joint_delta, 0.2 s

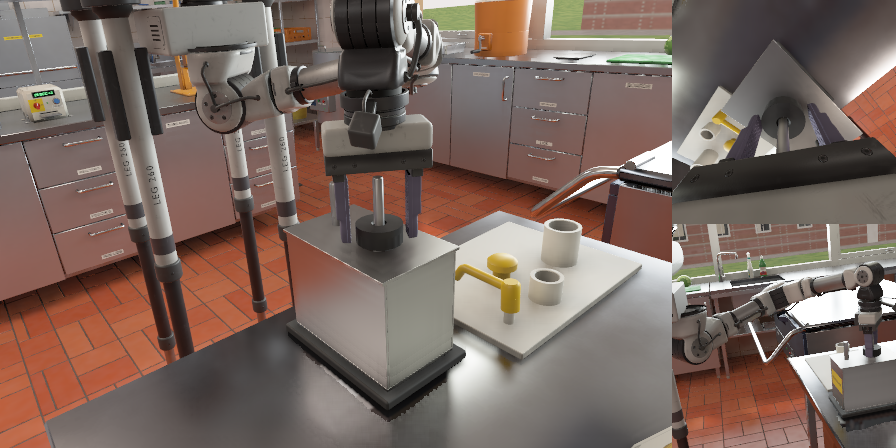R joints -40 100 78 90 80 102 158, 774 -58 1094, 0 0 -100, -51 -86 0, 64. Torso joints 687. Camera 1186 -376 1330, -77 49 -40, 56 83 -7

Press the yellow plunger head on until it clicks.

R503511491490490510503500
